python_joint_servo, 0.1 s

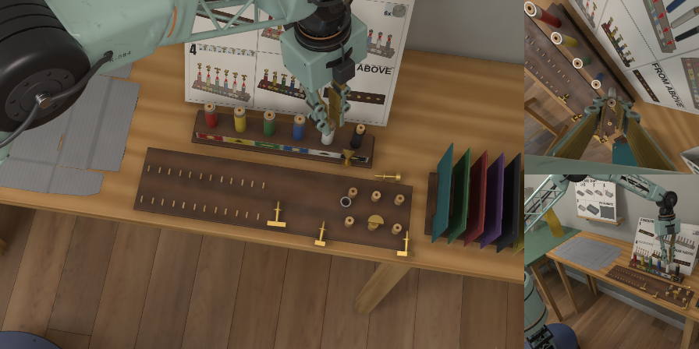R joints 35 52 72 -15 57 99, 768 -609 126, -13 -17 -98, 81 -59 0, 19. Torso joints 148. Base. Camera 216 -661 1278, 33 11 -94, 31 -95 0
arm.servo_j([0.614, 0.907, 1.255, -0.259, 0.998, 1.729])
arm.gripper.move(0.019)
torso.move(0.148)
base.move(0.000, 0.000, 0.000)

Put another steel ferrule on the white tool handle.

arm.gripper.move(0.035)
